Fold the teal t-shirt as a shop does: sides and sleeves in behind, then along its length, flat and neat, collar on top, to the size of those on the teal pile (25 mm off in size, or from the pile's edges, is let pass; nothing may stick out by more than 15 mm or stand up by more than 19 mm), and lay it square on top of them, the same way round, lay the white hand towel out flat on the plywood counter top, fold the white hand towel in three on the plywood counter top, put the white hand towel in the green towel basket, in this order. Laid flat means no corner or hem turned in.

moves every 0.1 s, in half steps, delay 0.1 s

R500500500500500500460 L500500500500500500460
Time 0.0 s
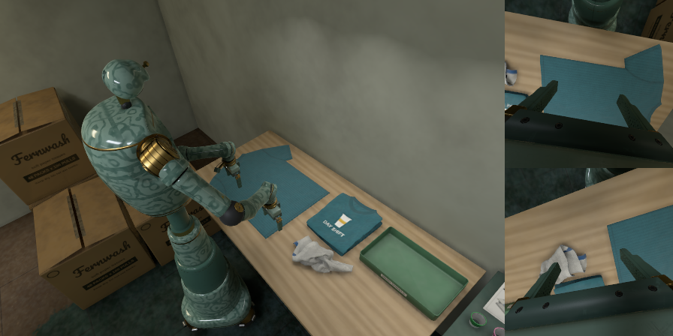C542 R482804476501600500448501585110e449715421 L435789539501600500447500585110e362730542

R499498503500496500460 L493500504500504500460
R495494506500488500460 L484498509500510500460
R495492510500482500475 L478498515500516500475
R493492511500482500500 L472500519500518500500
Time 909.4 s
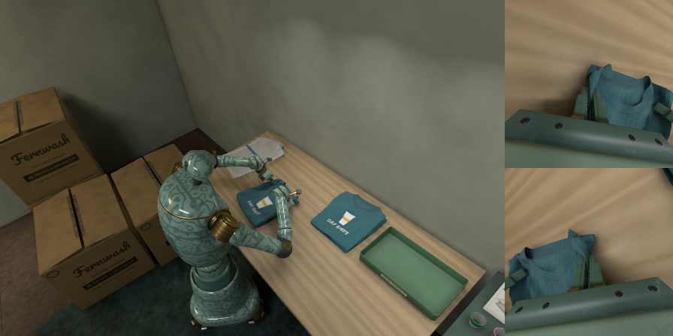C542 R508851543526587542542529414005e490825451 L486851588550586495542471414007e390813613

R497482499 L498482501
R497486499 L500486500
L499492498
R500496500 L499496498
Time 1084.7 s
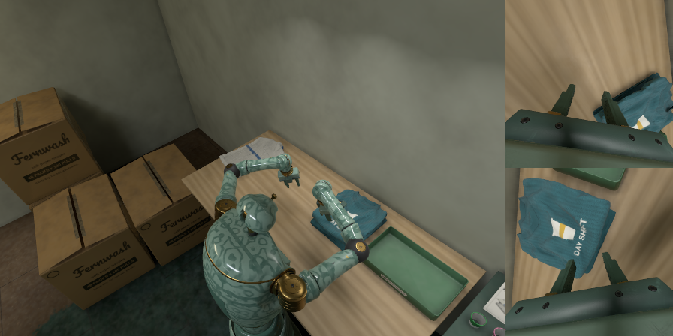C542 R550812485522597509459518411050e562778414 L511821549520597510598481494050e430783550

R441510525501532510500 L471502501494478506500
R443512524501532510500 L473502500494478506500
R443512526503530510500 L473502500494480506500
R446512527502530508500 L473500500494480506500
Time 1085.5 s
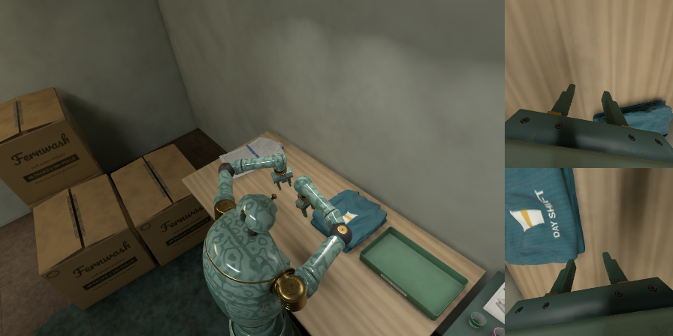C542 R526818496512599503421511439050e549775430 L500823549509599505596489526050e423780550

R457514522502522508500 L481500500495484504500
R458514521502520506500 L481500500497486503500
R462514518502520506500 L481500500497486503500
R465512517502518506500 L485500500497488503500
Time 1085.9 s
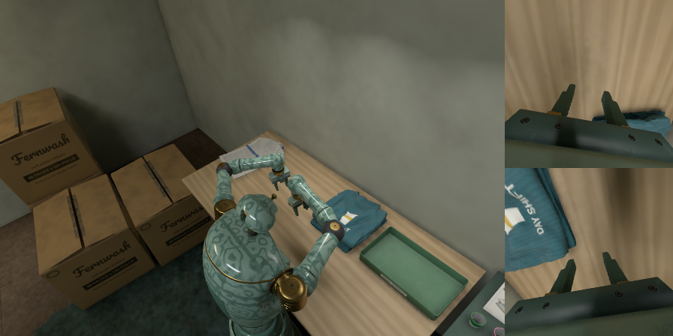C542 R517822501507600502412507453050e543776435 L496823549507600503593493537050e421779550

R471510513501514504500 L487500500497490503500
R481506508501508504500 L492500500
hold
R500498500500500500500
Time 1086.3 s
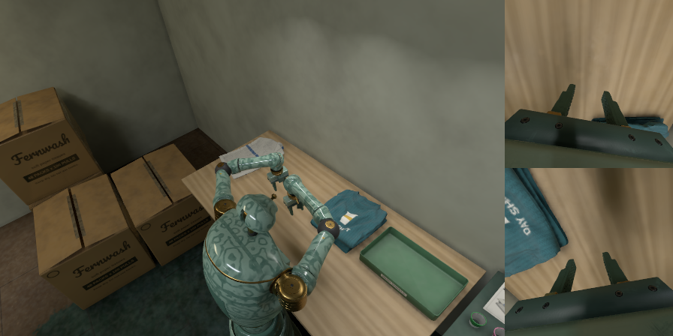C542 R513823503505600502409505460050e540777437 L494823550505600502591495541050e420779550

hold
hold
hold
B500502500
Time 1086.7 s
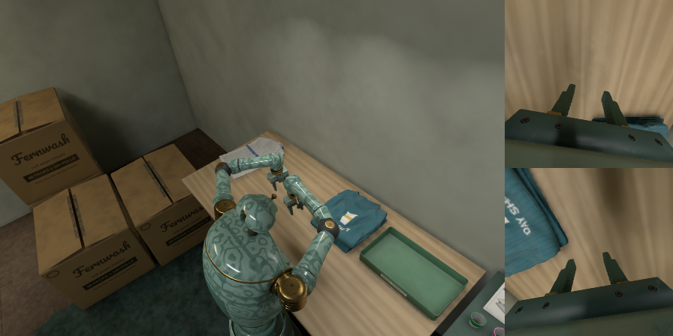C542 R513823503505600502409505459050e540776437 L494823550505600502591495541050e420779550

B499505500
B499509500
B498514500
B498518500
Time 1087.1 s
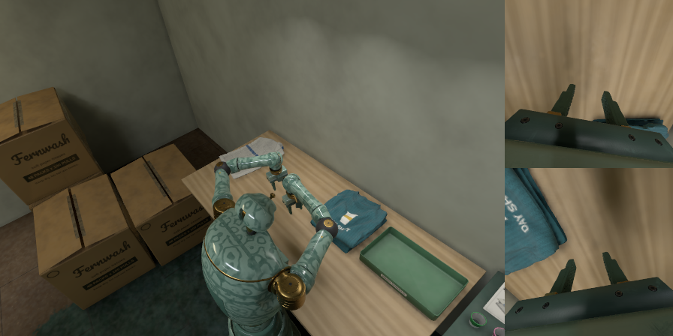C542 R511823506505600502409505459050e537776440 L491823552505600502591495541050e417779553

B498520501
B497524501
B496528501
B496531500
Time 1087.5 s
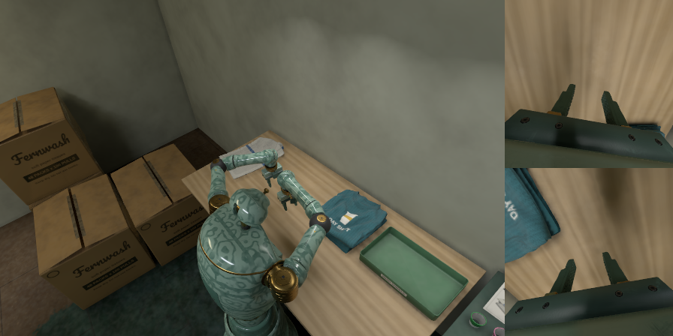C542 R503823514505600502409505459050e530776448 L484823561505600502591495541050e410779561

B496533501
B495536501
B495539501
B495543501
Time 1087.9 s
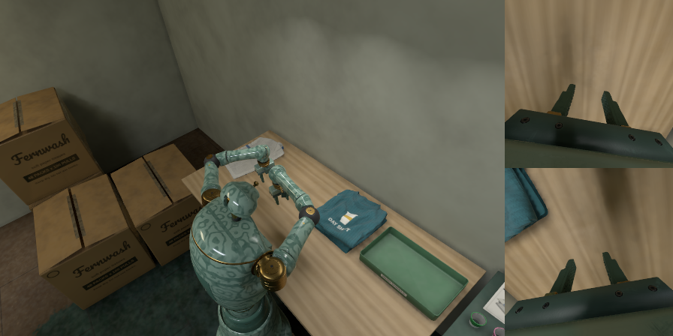C542 R493823527505600502409505459050e519776460 L473823573505600502591495542050e399779573

B494545501
B494546501
B494547501
B494549501
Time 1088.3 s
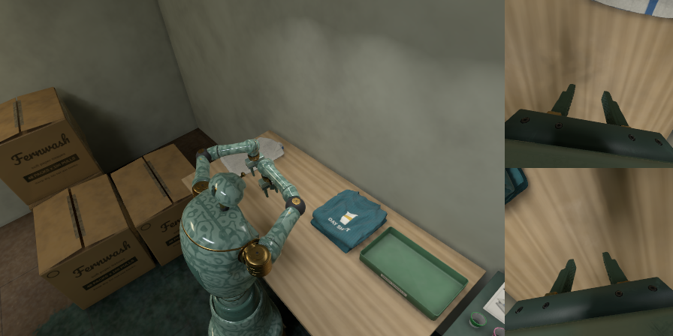C542 R479823542505600502409505459050e506776476 L459823588505600502591495542050e385779588

B494550501
B493551501
B493552501
B493553501
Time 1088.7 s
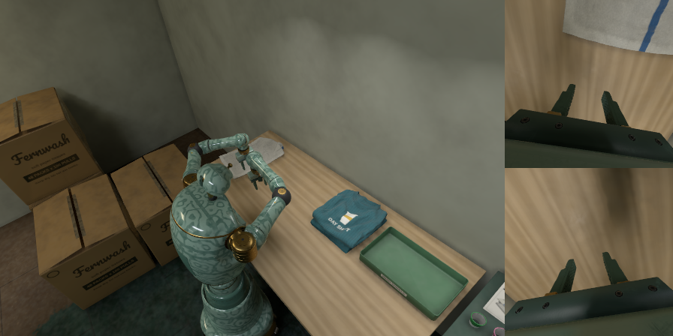C542 R463823560505600502409505458050e491776493 L444823606505600502590495542050e369779605

B494553502
B494552502
B493551501
B493550501
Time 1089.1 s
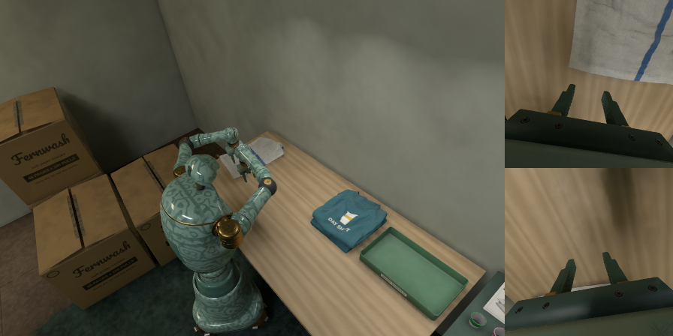C542 R447823578505600502409505458050e475776511 L427823624505600502590495543050e353779623

B494549501
B494548501
B494546501
B495544501
